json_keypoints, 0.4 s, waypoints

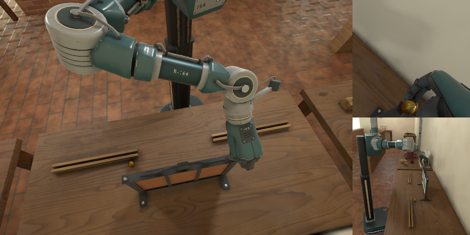R 575 -169 275, 0 0 -100, 99 -16 0, 21, tips 16 28 124, 24 64 125, 6 65 125, -10 42 56, -22 42 51. Base. Camera 639 -394 775, -45 21 -87, 48 88 -3
{"arm": {"points": [575.3, -168.8, 394.9, 555.1, -166.0, 274.9, 595.2, -172.5, 274.9], "thumb": [15.5, 28.5, 124.3], "index": [24.0, 63.5, 125.3], "middle": [5.9, 64.7, 125.3], "ring": [-10.0, 42.4, 56.0], "little": [-21.8, 41.6, 51.2]}, "base": [0.0, 0.0, 0.000]}

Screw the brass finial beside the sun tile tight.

{"arm": {"points": [576.9, -168.5, 395.9, 569.9, -158.2, 275.8, 583.4, -181.1, 276.0], "thumb": [15.6, 42.6, 120.3], "index": [22.7, 56.4, 123.2], "middle": [6.6, 57.8, 122.3], "ring": [-10.0, 43.2, 55.2], "little": [-21.7, 41.5, 50.4]}, "base": [0.3, 0.2, 0.000]}
